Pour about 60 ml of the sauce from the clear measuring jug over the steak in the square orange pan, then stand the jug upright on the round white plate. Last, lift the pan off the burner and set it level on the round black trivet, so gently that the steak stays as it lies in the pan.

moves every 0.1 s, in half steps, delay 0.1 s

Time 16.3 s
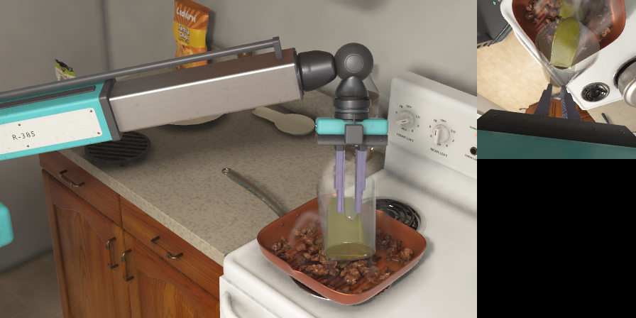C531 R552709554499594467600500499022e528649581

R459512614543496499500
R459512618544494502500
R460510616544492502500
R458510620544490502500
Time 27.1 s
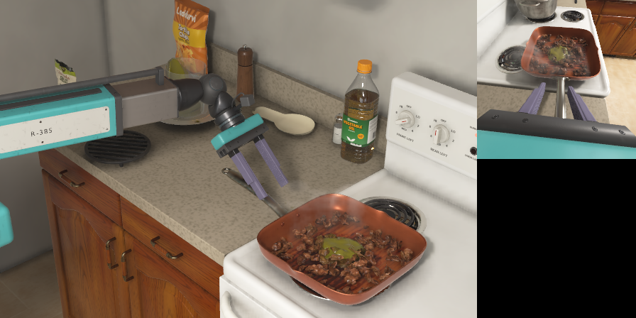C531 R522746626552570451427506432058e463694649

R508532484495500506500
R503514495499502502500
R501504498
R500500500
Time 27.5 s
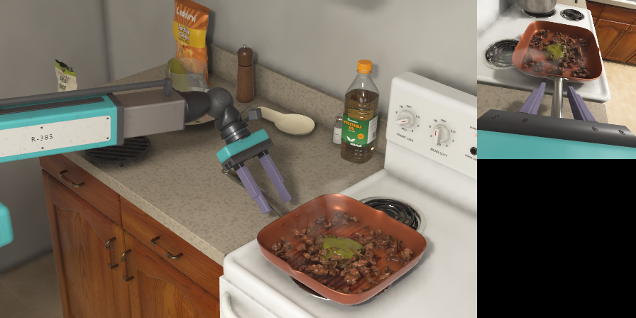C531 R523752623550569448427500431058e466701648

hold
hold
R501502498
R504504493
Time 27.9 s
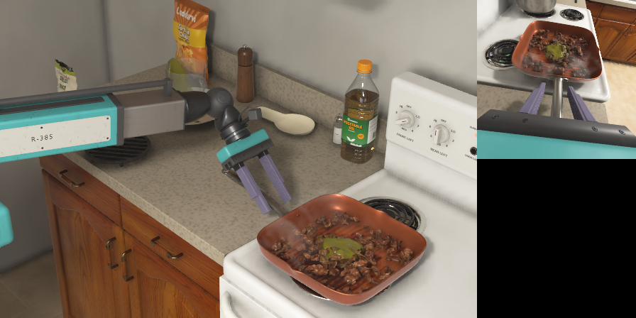C531 R523752623550569448427500431058e466701648

R504506491
R506506492
R506506492
R504506491
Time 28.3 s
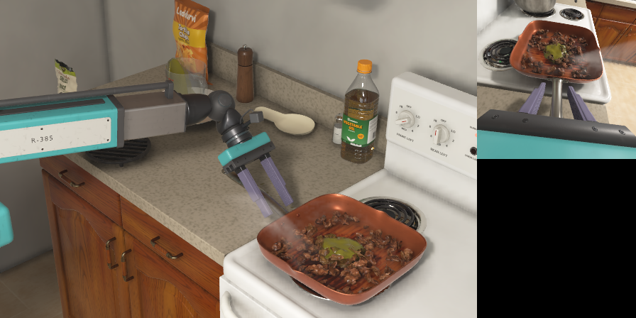C531 R524753621550569448427500431058e467702646

R504506491500502500500
R504504491
R504504491
R504506491
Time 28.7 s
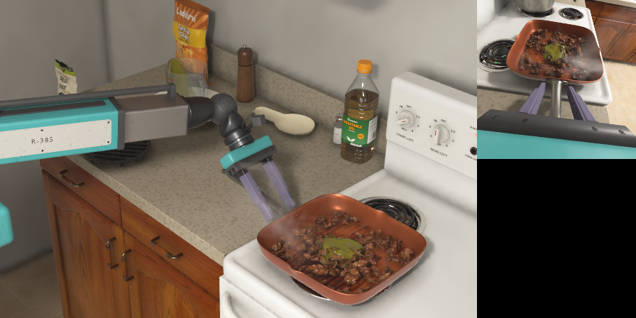C531 R525754619549569447427500432058e468703645

R504506491
R506506492
R503508495
R501510498
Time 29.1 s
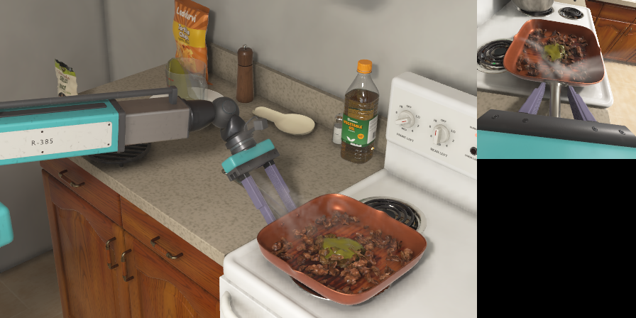C531 R526756617549569447427500432058e469704643

R500510500
R500512500
R500512500
R499512502
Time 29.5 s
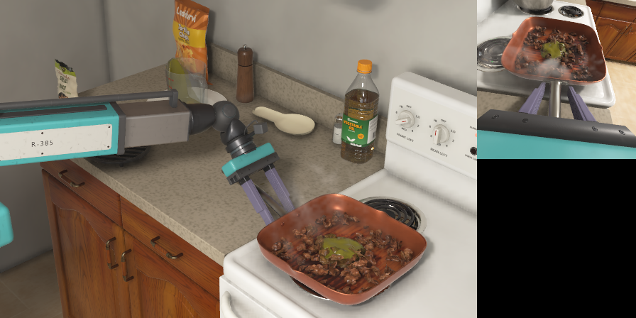C531 R526758617549569447427500432058e469706643

R499512502
R500512500
R500498500
hold
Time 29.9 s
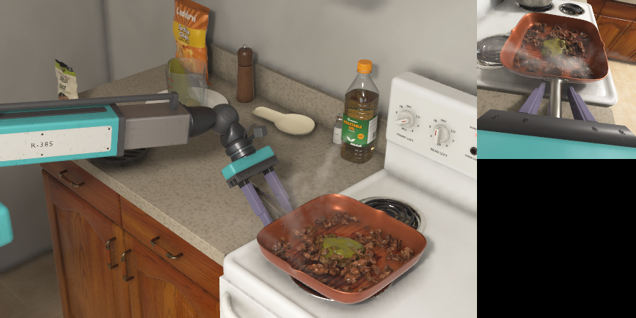C531 R526760617549570448427500432058e469708643

hold
hold
hold
hold
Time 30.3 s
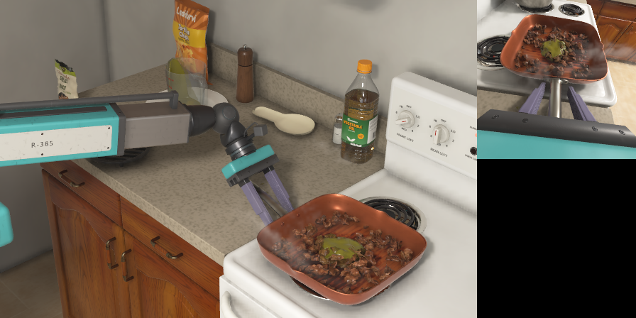C531 R526759617549570448427500432058e469707643

R504500496
R509500491
R512502490
R509502491
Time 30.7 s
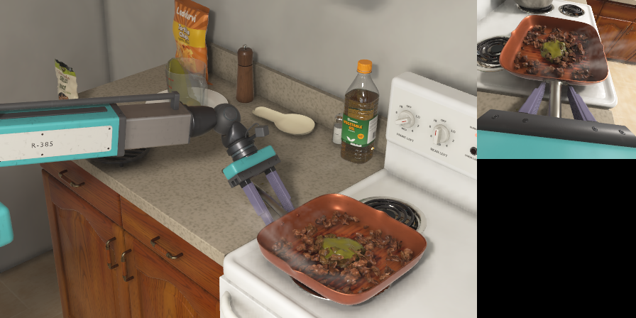C531 R527759616549570448427500432058e470707643

R508502488
R508502488
hold
hold
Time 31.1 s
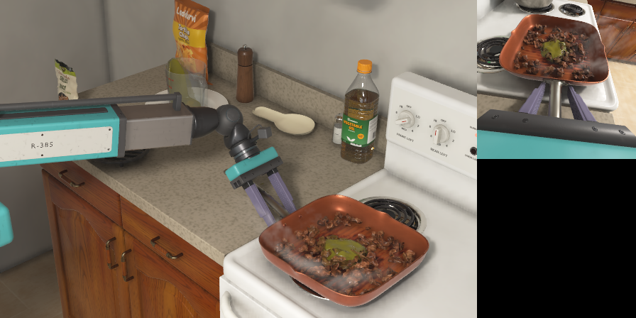C531 R528760615549570448427500432058e471707641

R504500497498500499460
R504502497498502499460
R502500496499502497460
R502500496499500497460
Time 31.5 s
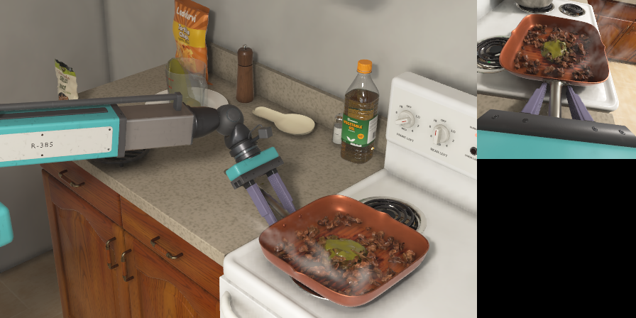C531 R528760615549570448427500432041e472707641

R500500496498502499468
R502500496
hold
hold
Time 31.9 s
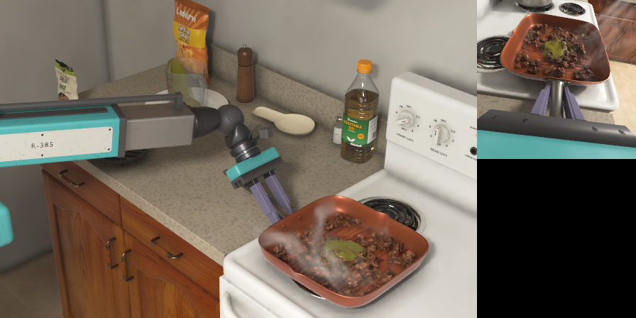C531 R528760615548571448427500432032e472707641

hold
hold
hold
R502496496497500496500
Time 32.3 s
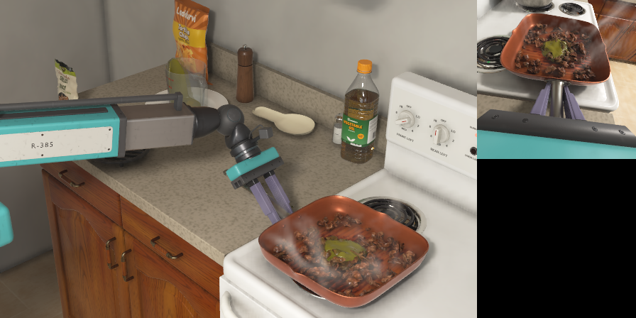C531 R528760615548571448427500432031e472707641

R502490496
R502486496496500496500
R502480496
R501474498495500493500
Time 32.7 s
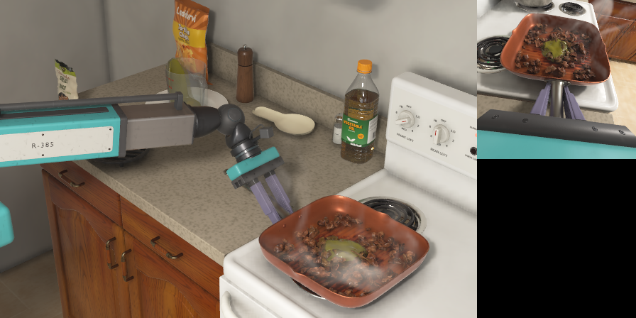C531 R528759615548571449427500432031e472707641

R501472498
R501470498490502488500
R502468496
R498462499
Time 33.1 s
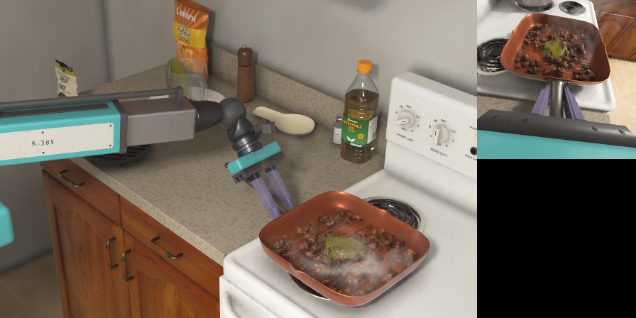C531 R529756615547573450426500432031e473703640

R497464501
R498468499487498487500
R501474498
R501480498
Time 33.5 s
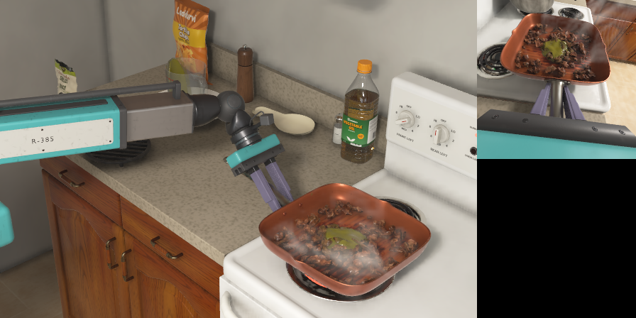C531 R528751615548571449427500432031e472699641

hold
R500488496489502490500
R499488497487502487500
R499488497485500486500
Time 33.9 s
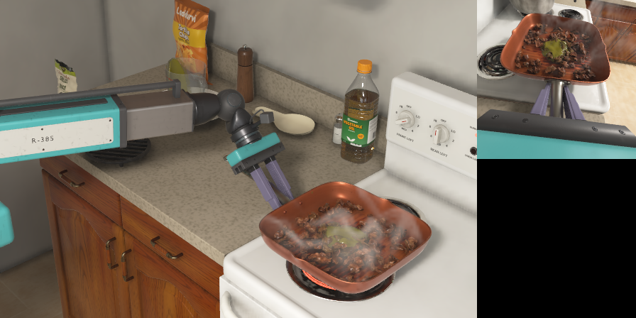C531 R529750615548571448427500432031e472699641

R499490497487498487500
R499490497
R499488497488502487500
hold
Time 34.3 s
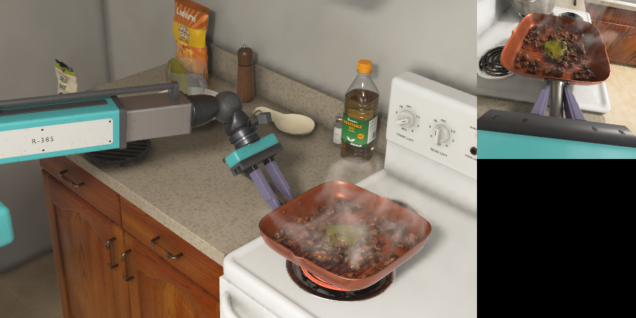C531 R528750615550569447427500432031e471700641

hold
hold
hold
R500488496487500489500
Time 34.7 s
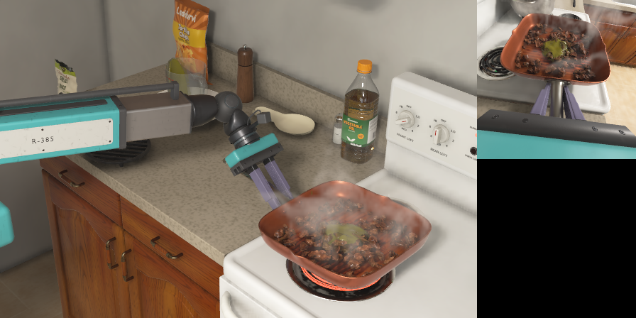C531 R529750615550568447427501432031e471700642

hold
hold
hold
hold
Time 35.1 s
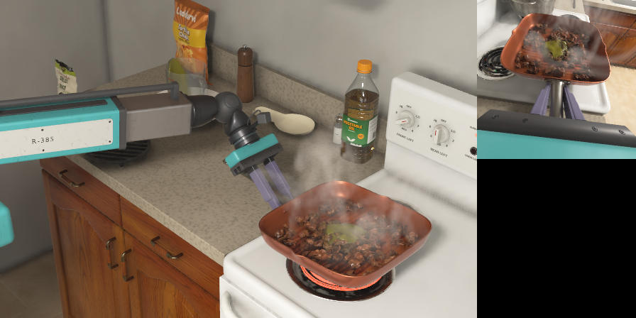C531 R529750615550568446427500432031e471701642

hold
hold
hold
hold
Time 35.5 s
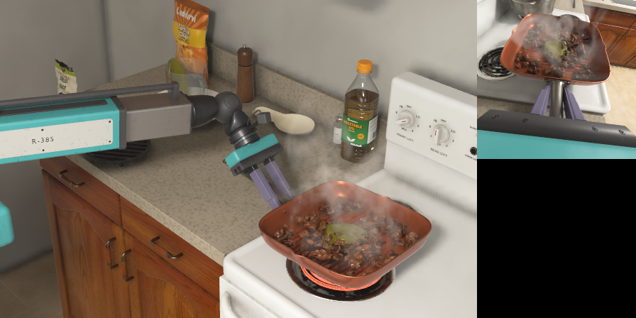C531 R529750615550568446427500432031e471701642

hold
hold
hold
R493488501
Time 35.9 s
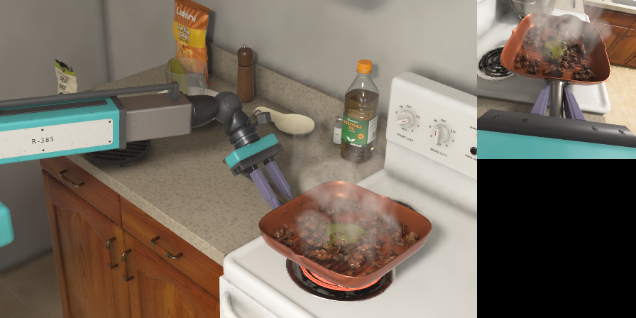C531 R529750615550568446427500432031e471701642

R487488507
R484488510
R486488511
R479488514
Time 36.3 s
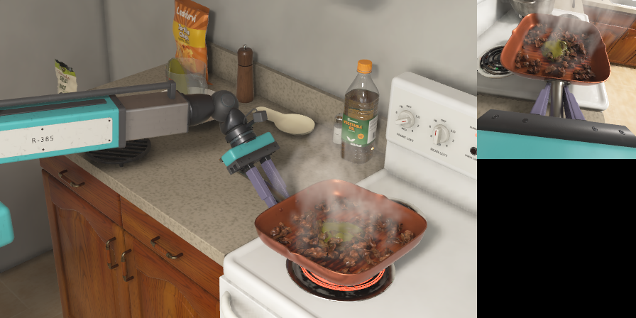C531 R526750617550568446427500432031e469701644

R469488522489498490500
R459488529491496491500
R454486533
R448486537491498491500
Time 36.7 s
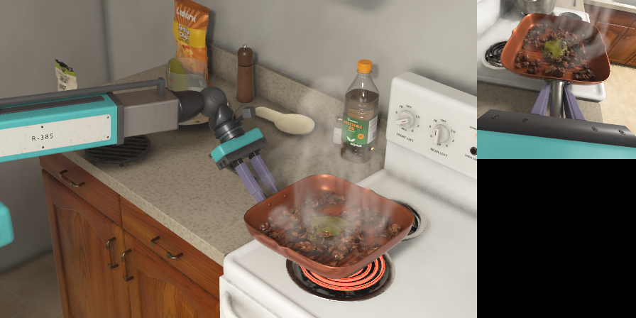C531 R519750623551568448428500430031e463700647

R441486542491496491500
R436488548
R430486550493496492500
R428486551493494492500
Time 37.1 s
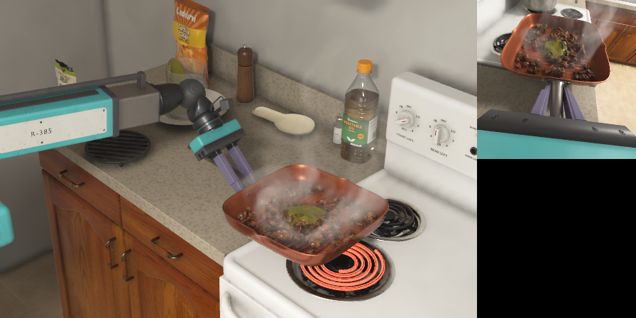C531 R506749633552569449430500429031e451699653

R428486551491492491500
R428488551491494491500
R426488550491494491500
R426490550493494492500
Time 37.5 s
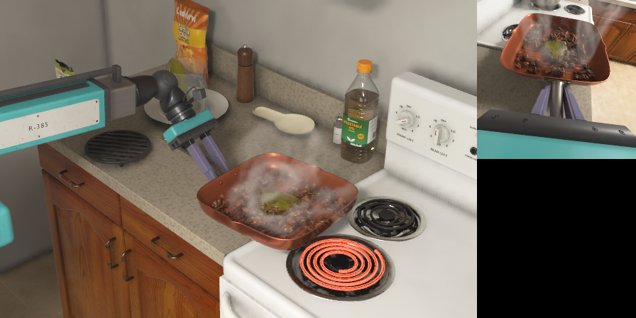C531 R490749644553570452433500426031e436698661

R428490551491492491500
R428492551491492491500
R426492550492492489500
R426492550492494489500
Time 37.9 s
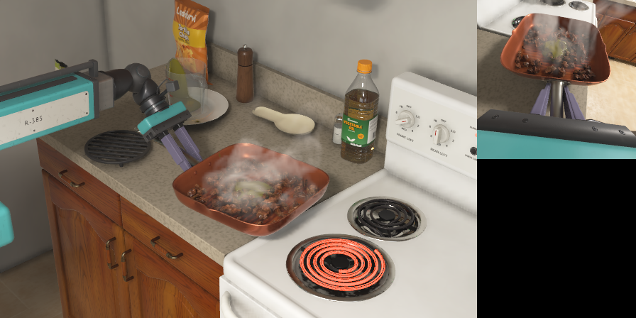C531 R474749656555570455438499422031e421698668

R427492548492494489500
R428494551491492491500
R426494550491490491500
R426494550492492489500
